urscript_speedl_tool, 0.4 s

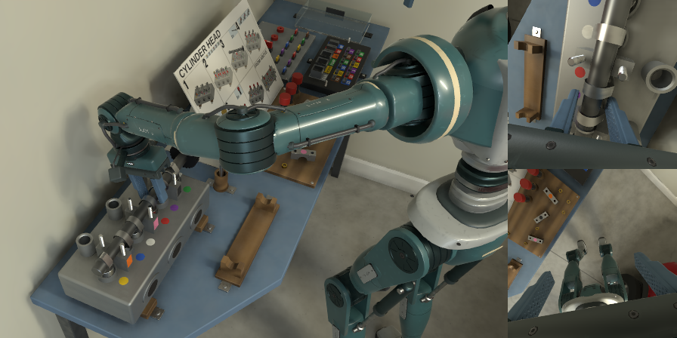R 442 526 1090, 0 100 0, 88 0 47, 110. L -155 807 693, 23 97 -9, -90 25 37, 38. Base. Camera 942, 5 72 69, 100 -7 0

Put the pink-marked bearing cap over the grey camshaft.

speedl(in_tool([0.000, 0.000, 0.000, 0.00, 0.00, 0.00]), a=5) # right
rq_move(0) # right
speedl(in_tool([0.000, -0.004, -0.017, 0.00, 0.00, 0.00]), a=5) # left
rq_move(168) # left
set_base([0.000, 0.000, 0.000])
